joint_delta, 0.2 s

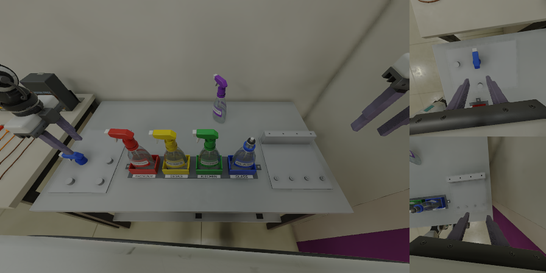R joints 120 71 -107 100 -78 100 -139, 423 -403 1038, 0 0 -100, -20 -98 0, 50. L joints 111 77 -123 92 -85 78 -74, 423 493 885, 0 -1 -100, 100 6 -1, 50. Torso joints 362. Base. Head 3 52. Camera 145 4 1324, 61 4 -79, 6 -100 0

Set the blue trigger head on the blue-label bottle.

L461502496442504461441500 B500500500 E499500
